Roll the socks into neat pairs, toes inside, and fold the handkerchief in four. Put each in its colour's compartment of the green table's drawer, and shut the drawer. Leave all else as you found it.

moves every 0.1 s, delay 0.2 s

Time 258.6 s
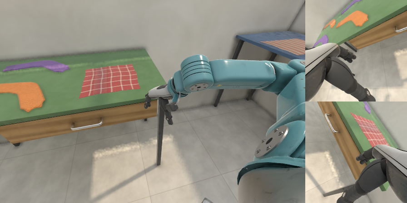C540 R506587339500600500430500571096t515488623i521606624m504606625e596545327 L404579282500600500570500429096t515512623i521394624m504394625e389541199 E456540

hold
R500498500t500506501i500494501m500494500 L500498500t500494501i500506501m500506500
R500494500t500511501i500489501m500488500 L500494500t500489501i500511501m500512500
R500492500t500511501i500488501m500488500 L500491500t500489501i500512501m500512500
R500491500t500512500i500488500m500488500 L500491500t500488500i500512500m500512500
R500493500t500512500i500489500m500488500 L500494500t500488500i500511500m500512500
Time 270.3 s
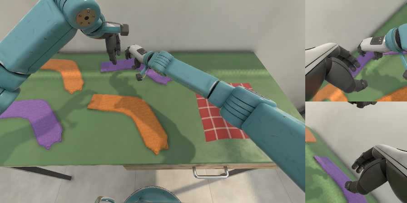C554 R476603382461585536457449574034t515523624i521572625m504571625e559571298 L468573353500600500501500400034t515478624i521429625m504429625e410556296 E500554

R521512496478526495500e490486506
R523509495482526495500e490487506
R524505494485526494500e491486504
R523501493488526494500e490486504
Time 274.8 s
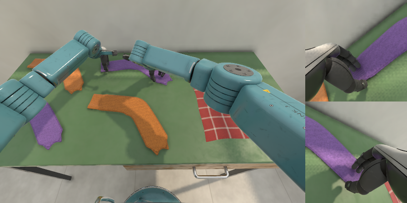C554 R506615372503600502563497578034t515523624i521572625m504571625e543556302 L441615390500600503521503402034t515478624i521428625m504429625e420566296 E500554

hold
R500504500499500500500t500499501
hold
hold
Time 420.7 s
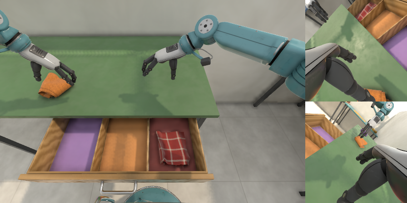C554 R507593352479598500402479500096t515488623i522606624m504606625e589546302 L407593344479598499402479493096t515512623i521396625m504394625e384540277 E500554

B500561495
B500565494
B500568494
B500570494
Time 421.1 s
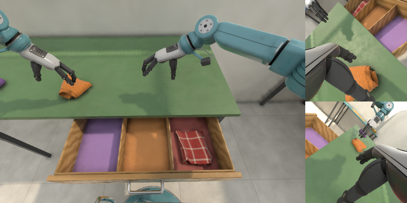C554 R507593352479598500402479500096t515488623i522606624m504606625e590546302 L407593344479598499402479493096t515512623i521396625m504394625e385540277 E500554

B500570494
B500571493
B500571493
B500570494
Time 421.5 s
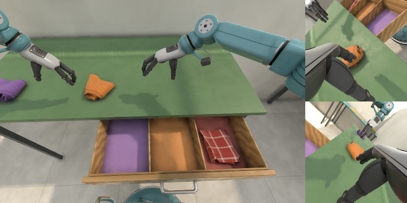C554 R507593352479598500402479500096t515488623i522606624m504606625e591546302 L407593344479598499402479493096t515512623i521396625m504394625e386540277 E500554

B500567494
B500564494
B500561494
B500557495
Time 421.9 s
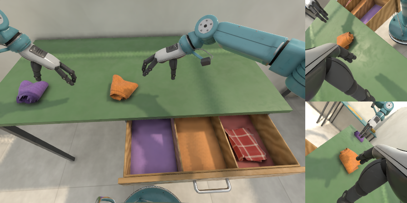C554 R508593352479598500402479500096t515488623i522606624m504606625e591546302 L407593344479598499402479493096t515512623i521396625m504394625e386540277 E500554

B500552496
B500546496
B500540496
B500534497
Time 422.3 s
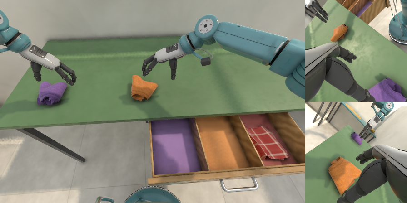C554 R508593352479598500402479500096t515488623i522606624m504606625e590545302 L407593344479598499402479493096t515512623i521396625m504394625e385540277 E500554

B499527498
B499519498
B500512499
hold
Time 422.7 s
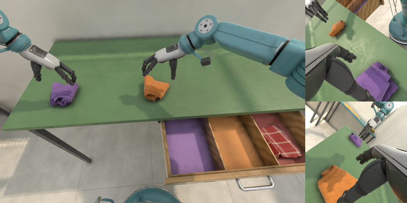C554 R508593352479598500402479500096t515488623i522606624m504606625e589545302 L407594344479598499402479493096t515512623i521396625m504394625e383540277 E500554

hold
hold
hold
hold
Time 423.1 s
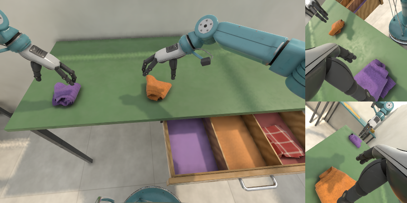C554 R507593352479598500402479500096t515488623i522606624m504606625e587545302 L407593344479598499402479493096t515512623i521396625m504394625e382540277 E500554

hold
hold
hold
hold
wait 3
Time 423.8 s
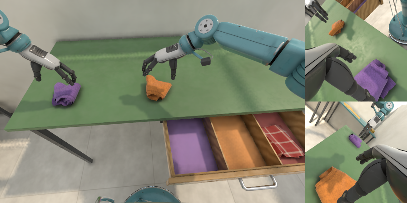C554 R507593352479598500402479500096t515488623i522606624m504606625e587546302 L407593344479598499402479493096t515512623i521396625m504394625e382540277 E500554

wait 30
R500502500 L500502500
R501510500 L500510501
R501519500500500501500 L501519501500500501500
R501527501 L501527502500500502500
R501531501500500502500 L501531503
R500531500500499501500 L499531502500499501500
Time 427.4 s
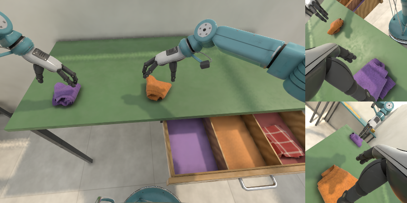C554 R508597352478598500402478500096t515488623i522606624m504606625e587548302 L407597344479598499403479493096t515512623i521396625m504394625e382541278 E500554

R499527500500499499500 L497527501500499500500
R494519500500500496500 L494519501500500497500
R491512500501500493500e487495505 L490512500501500493500
R490508500501500491500e485489507 L489508500501500490500
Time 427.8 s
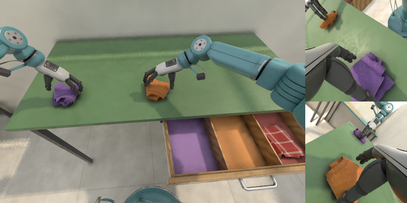C554 R508610352478597499403478499096t515488623i522606624m504606625e584556301 L406610345477597498403477492096t515512623i521396625m504394625e384547279 E500554

R492508501500500489500 L490509499501500489500
R495509500500500488500 L494509500501500489500
R497509500500500489500 L497509500501500490500
R499505500 L499506500501500493500
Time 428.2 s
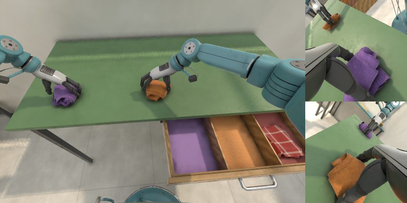C554 R505615353490599500401490499096t515488623i522606624m504606625e578553303 L403615345490600499401490493096t515512623i521396625m504394625e385550279 E500554

R499502500500500498500
L500500500
R500500500t501499500 Li500498499
hold
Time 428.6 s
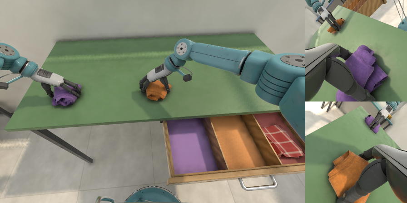C554 R504617353500600500400500499096t515488623i522606624m504606625e574552304 L403617345501600501400501492096t515512623i521396625m504394625e386553279 E500554

hold
Rt500501500 Li500497499
L500499500
Li500496499
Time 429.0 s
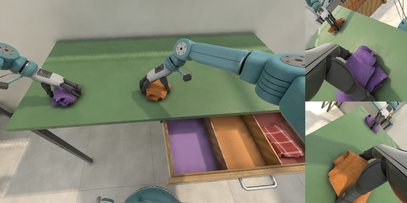C554 R504617353500600500400500499096t516487623i522606624m504606625e574551304 L403617345500600501400500492096t515512623i521397625m504394625e386553279 E500554

Li500499499
hold
hold
Rt500505502i500498501m500498500 Lt500493502i500506502m500502500
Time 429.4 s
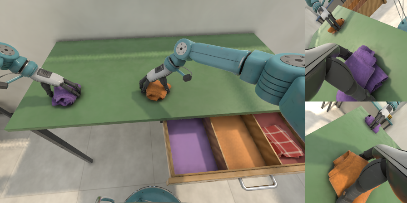C554 R504617353500600500400500499096t516488623i522606624m504606625e574551304 L403617345500600501400500492096t515512623i521394624m504394625e386553279 E500554

Rt500511502i499493501m500492500 Lt500488502i500513502m500508500
Rt499515501i499489501m500488500 Lt500484501i500517501m500512500
Ri500487500m500488500 Lm500512500
Rt500509499i500489500m500488500 Lt500491500i500510500m500512500
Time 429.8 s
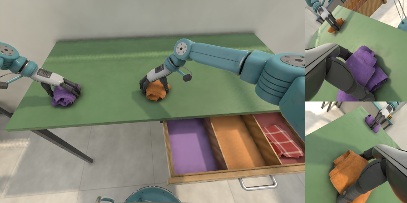C554 R504617353500600500400500499091t516495625i521601625m504601625e574551304 L403617345500600501400500492088t515504625i521403626m504399625e386553279 E500554

Rt500510500i500488500m500488500 Lt500490500i500512500m500512500
Rt500514500i500488500m500488500 Lt500487500i500513500m500512500
Rt500514500i500488500m500488500 Li500512500m500512500
Rt500511500i500488500m500488500 Lt500491500i500510500m500512500
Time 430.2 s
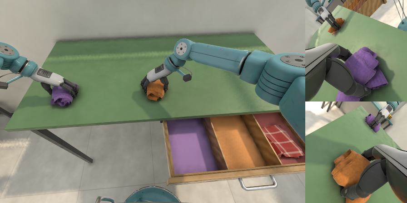C554 R504617353500600500400500499063t515508624i521585625m504586625e574551304 L403617345500600501400500492060t515491625i521418625m504414625e386553279 E500554

Rt500509500i500489500m500488500 Lt500491500i500505500m500511500
Rt500503500i500497500m500499500 Li500504500m500505500
Rt501510498i500493499m500497499 Lt500496500m500504500
Rt501516496i500490497m500495498 Lt501498499
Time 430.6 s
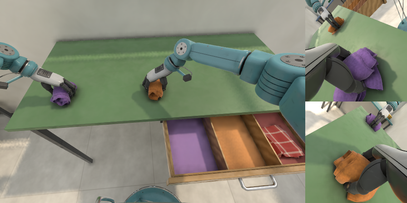C554 R504617353500600500400500499037t515521625i521572626m504572626e574551304 L403617345500600501400500492037t515480625i521428625m504428626e386553279 E500554

Lt501492498i500507499m500505499
Rt501511497i500492498m500494499 Lt501485497i500510498m500506498
Rt500506499
Rt500504500i500496500 Lt500492498
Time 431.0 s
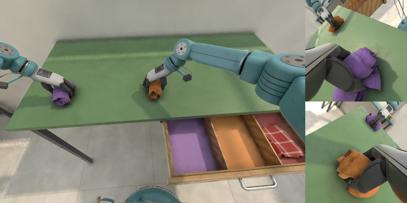C554 R504617353500600500400500499020t516532622i521564623m504569624e574551304 L403617345500600501400500492029t515476624i521432625m504431625e386553279 E500554

Rt500502500i500498500 Lt500498500i500503500
Rt500500501m500499500 Lt500501500i500501500m500501500
Rt500499501i500499501m500499501 Lt500502501m500501501
R500499500t500499501i500500501 L500499500
R500491500 L500491500t500501500i499500500
R500481500i500499500m500498500 L500481500
